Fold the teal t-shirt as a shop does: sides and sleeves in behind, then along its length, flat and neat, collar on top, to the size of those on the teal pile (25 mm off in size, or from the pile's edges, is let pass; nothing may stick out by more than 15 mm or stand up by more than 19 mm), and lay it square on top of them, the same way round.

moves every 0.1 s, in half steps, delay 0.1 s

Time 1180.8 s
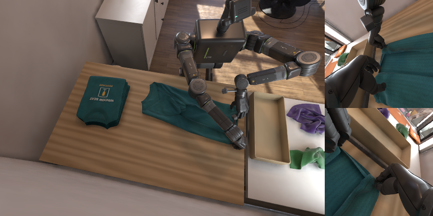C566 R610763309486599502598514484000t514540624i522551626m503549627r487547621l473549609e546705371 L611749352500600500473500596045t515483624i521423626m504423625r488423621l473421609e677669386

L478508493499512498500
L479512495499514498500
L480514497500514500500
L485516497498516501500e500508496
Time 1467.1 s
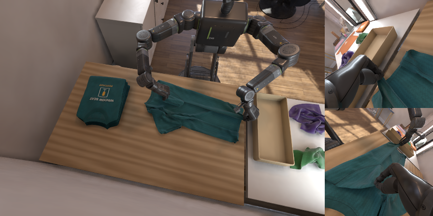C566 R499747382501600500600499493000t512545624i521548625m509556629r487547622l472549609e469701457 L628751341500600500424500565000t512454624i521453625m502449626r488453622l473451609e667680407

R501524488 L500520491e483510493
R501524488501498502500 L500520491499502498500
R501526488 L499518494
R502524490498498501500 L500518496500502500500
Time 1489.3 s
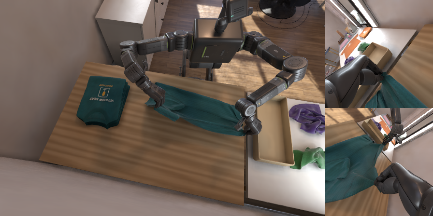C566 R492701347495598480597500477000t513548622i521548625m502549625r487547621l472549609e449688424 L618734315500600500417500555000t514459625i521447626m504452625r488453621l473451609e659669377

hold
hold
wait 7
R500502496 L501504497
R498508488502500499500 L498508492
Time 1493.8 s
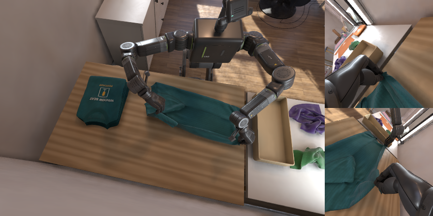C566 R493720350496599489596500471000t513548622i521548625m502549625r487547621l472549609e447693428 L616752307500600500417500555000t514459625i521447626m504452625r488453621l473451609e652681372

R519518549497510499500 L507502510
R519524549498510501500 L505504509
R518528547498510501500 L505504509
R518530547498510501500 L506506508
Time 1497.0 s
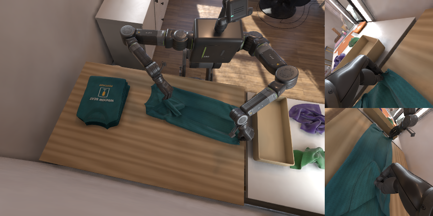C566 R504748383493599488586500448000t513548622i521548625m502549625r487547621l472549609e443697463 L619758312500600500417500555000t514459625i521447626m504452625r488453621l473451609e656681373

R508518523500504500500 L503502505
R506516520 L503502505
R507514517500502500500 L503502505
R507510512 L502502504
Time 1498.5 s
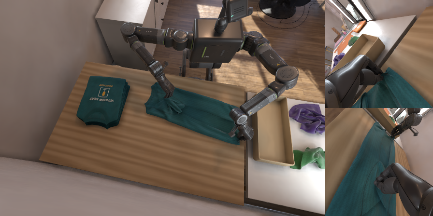C566 R507755388491598485584500446000t513548622i521548625m502549625r487547621l472549609e444696468 L620759313500600500417500555000t514459625i521447626m504452625r488453621l473451609e657682373

R508506498492494506500 L510500502
R507504496492494506500 L509502500
R505502497493496504500 L507502501
L507500501
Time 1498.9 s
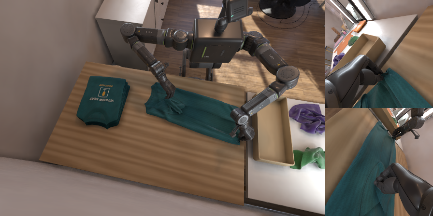C566 R508756387488597479586500450000t513548622i521548625m502549625r487547621l472549609e444696467 L621760313500600500417500555000t514459625i521447626m504452625r488453621l473451609e658682373

hold
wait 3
R501498502t506524487i497483492m503492496r500502500l500502500
R499498503502500499500t503505496i499498498m502502498r500508501l499507501
R499498503505500497500t502483502i500514501m501513500r499517501l499518501
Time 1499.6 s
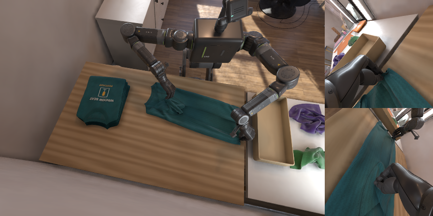C566 R508756387488597478587500450000t513548622i522548625m502549625r487547621l472549609e444696467 L622760313500600500417500555000t514459625i521447626m504452625r488453621l473451609e658682373

R499496503505500497500t501476503i500518501m500521502r500519500l500519500
R500496504505500497500t501473503i500517501m501519501r501512500l501513499
R498496505507500496500t500486501i499510500m501510500r501508499l501507499
R497496504507500496500t500496500m501502499
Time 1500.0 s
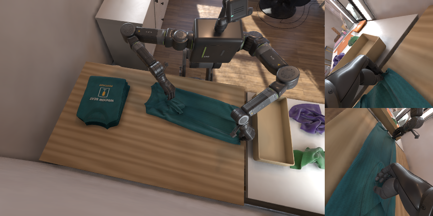C566 R507756388490598482587500450024t515528624i522566626m503568626r487566622l472569610e444696467 L622760313500600500417500555000t514459625i521447626m504452625r488453621l473451609e658682373

R499496503507500496500i499501499m500499500
R499498503505500497500r500501500
R499498503505500497500t500501500m500499500
R500498504505500497500
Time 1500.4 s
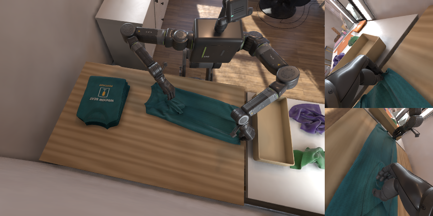C566 R507756388493599487587500450031t515524624i521569626m504570626r488570621l472571609e444696466 L622760313500600500417500555000t514459625i521447626m504452625r488453621l473451609e658682373

R499498503504500498500
R499498503502500499500
hold
hold
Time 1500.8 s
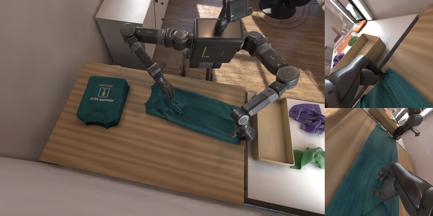C566 R506756389494599490587500450030t515524624i521569625m504569626r488570621l472571609e444696466 L622760313500600500417500555000t514459625i521447626m504452625r488453621l473451609e658682373

hold
hold
R503482501502500499500
R499468498504500498500
R497460495505500497500
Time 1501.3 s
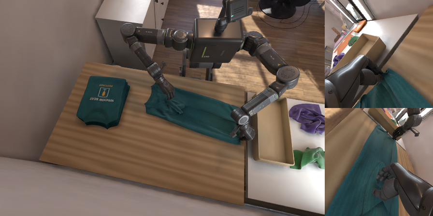C566 R506754389495599491587500450030t515524624i521569625m504569626r488570621l472571609e444696466 L622760313500600500417500555000t514459625i521447626m504452625r488453621l473451609e658682373

R497460490507498496500
R496458480507496496500
R496456471507492496500
R495458460507488496500
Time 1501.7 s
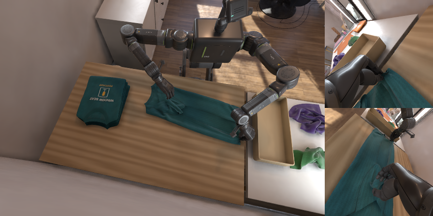C566 R505746385498600496588500452030t515524624i521569625m504569626r488570621l472571609e443696463 L622760313500600500417500555000t514459625i521447626m504452625r488453621l473451609e658682373

R493462452508486498500
R493470447508488498500
R495480448505488497500
R499488451504486498500
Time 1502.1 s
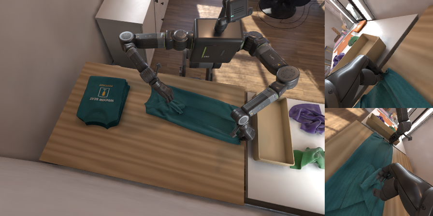C566 R503739375500600502592500461030t515524624i521569625m504569626r488570621l472571609e443697450 L622760313500600500417500555000t514459625i521447626m504452625r488453621l473451609e658682373

R503496458500486500500
R505498463500488500500e507494453
R506498469500492500500
R507496483498496501500
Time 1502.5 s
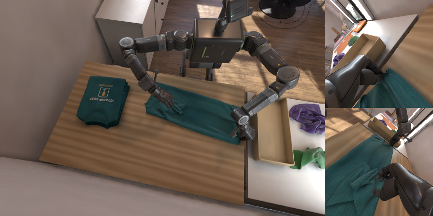C566 R504738365501600503595500470030t515524624i521569625m504569626r488570621l472571609e445696436 L622760313500600500416500555000t514459625i521447626m504452625r488453621l473451609e658682373

hold
hold
hold
hold
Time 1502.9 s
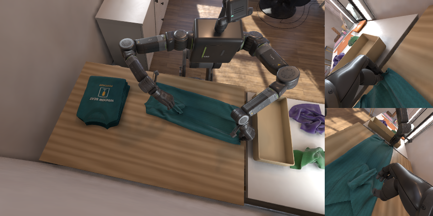C566 R504738364501600502596500471030t515524624i521569625m504569626r488570621l472571609e445696435 L622760313500600500416500555000t514459625i521447626m504452625r488453621l473451609e658682373

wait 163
Rt500499500m500501500r500501500l500501500
R502502499500504500500t500494500i500506500m500506500r500506500l500507500
R504506498500510500500t500488500i500512500m500512500r500512500l501509500
R505510497500516500500t500487500i500514500m500513500r500513500l501510500
R507514496500520500500i500509500
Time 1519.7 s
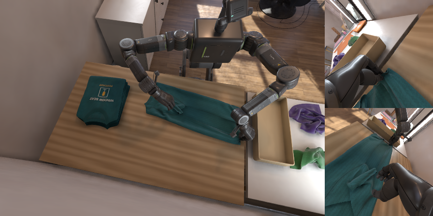C566 R504739364501600503594500467041t515519624i521575626m504575626r487576621l472577609e445697436 L622760313500600500417500555000t514459625i521447626m504452625r488453621l473451609e658682373

R509516495500522500500t500495500l500504500
R509516495500524500500l500504500
R508516494498524501500
R509516495498524501500
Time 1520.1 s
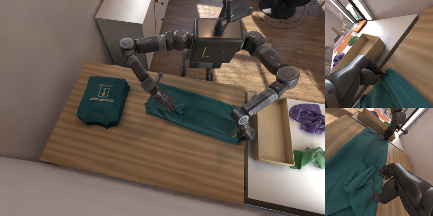C566 R506743362501600503587500450060t515509624i521584626m504584626r487584621l473586609e444697438 L622760313500600500417500555000t514459625i521447626m504452625r488453621l473451609e658682373

R507514496500522500500
R507514496500520500500
R507512496500518500500
R505508497500514500500
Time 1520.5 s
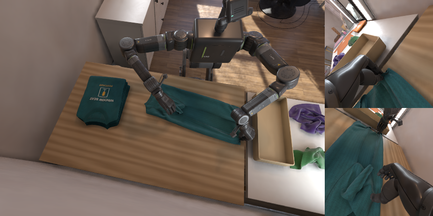C566 R507747361502600502579500438060t515509624i521584626m504584626r487584621l473587609e444698438 L622760313500600500417500555000t514459625i521447626m504452625r488453621l473451609e658682373

hold
R503498501498502501500
hold
hold
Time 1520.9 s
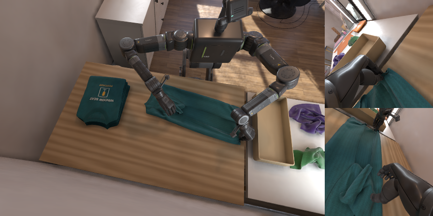C566 R507748360502600502575500433060t515509624i521584626m504584626r487584621l473587609e444698438 L622760313500600500417500555000t514459625i521447626m504452625r488453621l473451609e658682373

hold
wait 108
R502512508
R504526512
R505530513
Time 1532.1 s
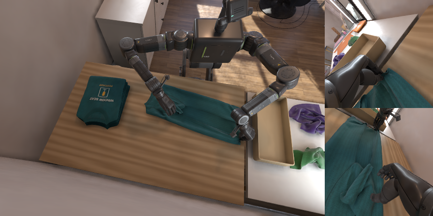C566 R507750361501600502575500433060t515509624i521584626m504584626r487584621l473587609e444698439 L622760313500600500417500555000t514459625i521447626m504452625r488453621l473451609e658682373

R503526510
R504522507
R503518505
R505514504
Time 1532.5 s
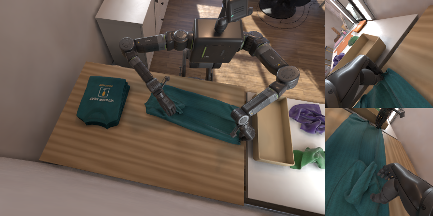C566 R508756363501600502575500433060t515509624i521584626m504584626r487584621l473587609e444699440 L622760313500600500417500555000t514459625i521447626m504452625r488453621l473451609e658682373

R505512504
R506506506
R509500509
R514498513
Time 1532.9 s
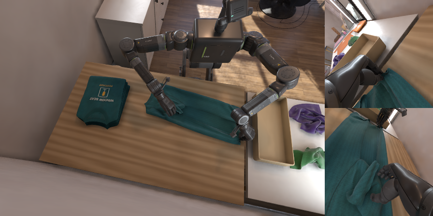C566 R509758364501600502575500433060t515509624i521584626m504584626r487584621l473587609e444700440 L622760313500600500417500555000t514459625i521447626m504452625r488453621l473451609e658682373

R516496517
R516496517
R516494517
R517494518
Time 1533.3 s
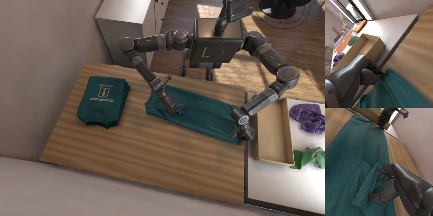C566 R512758367502600502575500433060t515509624i521584626m504584626r487584621l473587609e444699441 L622760313500600500417500555000t514459625i521447626m504452625r488453621l473451609e658682373

R517492518
R517492518
R517492518
R517494518
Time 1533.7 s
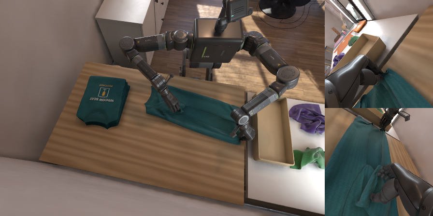C566 R515757371501600502575500433060t515509624i521584626m504584626r487584621l473587609e444699442 L622760313500600500417500555000t514459625i521447626m504452625r488453621l473451609e658682373

R518496517
R519498519
R517500520
R517502518
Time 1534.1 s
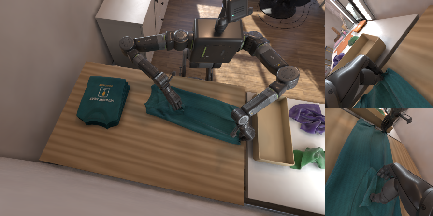C566 R519757374501600502575500433060t515509624i521584626m504584626r487584621l473587609e444699442 L622760313500600500417500555000t514459625i521447626m504452625r488453621l473451609e658682373

R517502518
R518504517
R518504517
R517502518
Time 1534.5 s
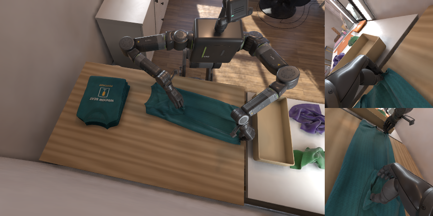C566 R522758378501600502575500433060t515509624i521584626m504584626r487584621l473587609e444700442 L622760313500600500417500555000t514459625i521447626m504452625r488453621l473451609e658682373

R514500518
R512496514
R511488512
R510478511
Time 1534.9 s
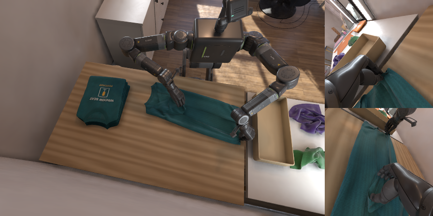C566 R524758380501600502575500433060t515509624i521584626m504584626r487584621l473587609e444700442 L622760313500600500417500555000t514459625i521447626m504452625r488453621l473451609e658682373

R509476509
R505484504
R504492503
hold
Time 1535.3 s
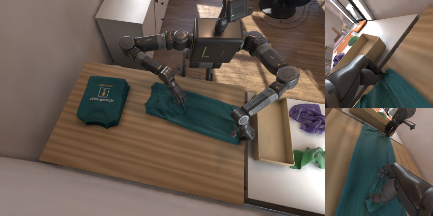C566 R525754382501600502575500433060t515509624i521584626m504584626r487584621l473587609e444699442 L622760313500600500417500555000t514459625i521447626m504452625r488453621l473451609e658682373

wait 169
R501496502
R500492500 L504498500t505467483i498520491m501505496r499498501l499498501
R500486500500498500500 L506498499t503487493i499503498m500494499r499489501l499494501
R500482500 L508498498t501510499i500489499m500486500r500483501l499482501
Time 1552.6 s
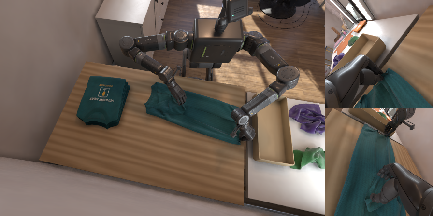C566 R525754381502600502575500433060t515509624i521584626m504584626r487584621l473587609e444699442 L622760313500600500417500555000t514458625i521447627m504451625r487452622l472449610e658682373

R498480501500498500500 L508498498t501518500i500485499m500483501r500482500l499482500
R497478499500498500500 L506498499t500521501i500484499m500484501r501489499l500488499
R496474497500496500500 L506498499t500513500i500491499m500491500r500493499l501494499
R495474496500494500500 L506498499t500504500i500497500m500497500r500497500l501496499
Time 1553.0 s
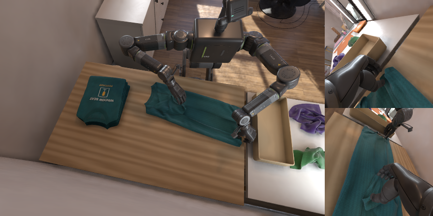C566 R524750381502600502576500435060t515509624i521584626m504584626r487584621l473587609e443698443 L623760312500600500417500555029t515475625i521431625m504432625r488433621l472432610e659682373

R494472494500494500500 Lt500499500i500501500
R494466489500492500500 L505498502
R491462482501488502500 L507498501
R490462476501486502500 L506496499
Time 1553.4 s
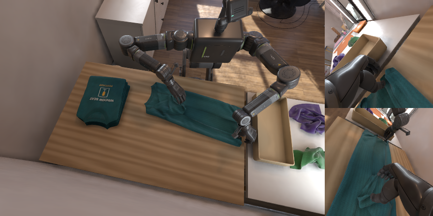C566 R523743379502600502579500439060t515509624i521584626m504584626r487584621l473587609e443698443 L624760312500600500417500555030t515476624i521431625m504431625r487430622l473428609e659682373

R488462473500486500500 L504496500
R486468473500484500500e501488481 L503492501
R484472474500484500500 L501490502
R484476474498484501500 L501484502
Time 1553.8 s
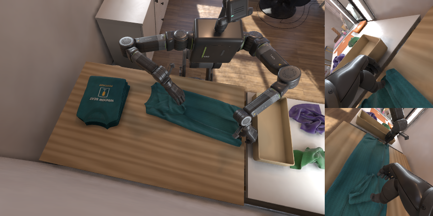C566 R519736372501600503587500450060t515509624i521584626m504584626r487584621l473587609e444696437 L624759312500600500417500555030t515476624i521431625m504431625r487430622l473428609e660682374

R485480472500484500500 L502480504
R481482469500482500500 L501472502
R482484471500484500500 L501472502
R491490482498490501500 L501480502
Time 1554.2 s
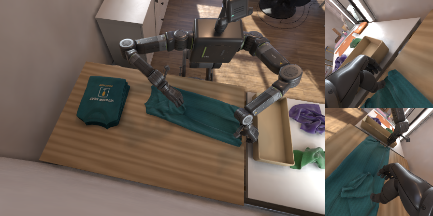C566 R515732366501600503592500460060t515509624i521584626m504584626r487584621l473587609e445695433 L624755312500600500417500555030t515476624i521431625m504431625r487430622l473428609e660680374

hold
R501498502500500500500
hold
hold
